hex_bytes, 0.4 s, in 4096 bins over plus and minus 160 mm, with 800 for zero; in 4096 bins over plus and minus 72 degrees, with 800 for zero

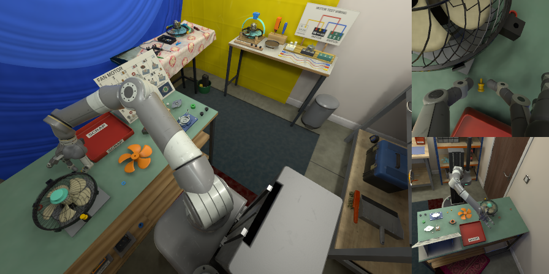R -633 739 338, -18 93 -33, -97 -11 21, 28, tips 0 -27 176, 30 124 157, 0 24 178, -30 125 157. Base. Camera 778, 0 81 59, 100 0 0

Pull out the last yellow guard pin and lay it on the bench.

94585A4D384076E725D03800800800800800800800800800800800800800800800
